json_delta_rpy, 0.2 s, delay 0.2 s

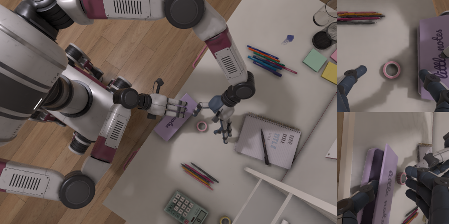R 509 234 72, 69 38 -61, 62 13 78, 43, tips 0 -32 145, 23 30 147, 0 30 147, -23 30 147. L 633 249 76, -5 -62 -78, -99 11 -3, 90, tips 0 55 145, 23 -102 130, 0 -53 146, -23 -102 130. Camera 527 131 983, -5 7 -100, 83 56 0

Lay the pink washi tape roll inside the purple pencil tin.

{"right": {"grip": 0.35}, "left": {"position": {"x": 0.0, "y": 0.1, "z": 0.4}, "grip": 0.71}}
